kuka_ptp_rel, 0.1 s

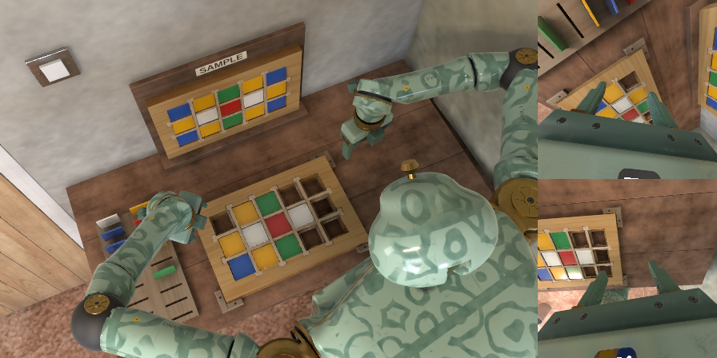R joints 91 51 -100 118 -126 96 38, 395 -217 225, 0 1 -100, 0 -100 -1, 72. L joints 92 45 -118 99 98 -52 107, 478 202 141, 16 -25 -96, 59 -75 29, 72. Torso joints 438. Base. Camera -21 288 1384, 36 -21 -91, -55 -84 -2

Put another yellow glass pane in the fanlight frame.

L: PTP_REL {A1 -0.43, A2 2.84, A3 -0.71, A4 2.70, A5 -9.16, A6 0.69, A7 -1.77}
